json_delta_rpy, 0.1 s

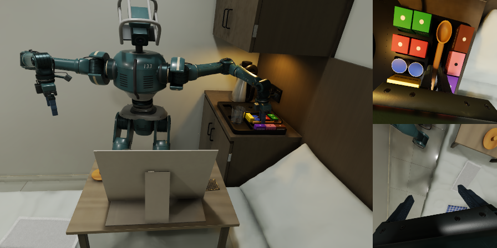R 361 -328 1057, 0 0 -100, 79 61 0, 110. L 138 705 960, -5 20 -98, 99 12 -2, 13. Base. Camera 1298 257 1494, -89 2 -45, -1 100 7

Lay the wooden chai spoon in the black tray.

{"left": {"position": {"x": -0.1, "y": -0.2, "z": -5.6}, "grip": 0.11}}
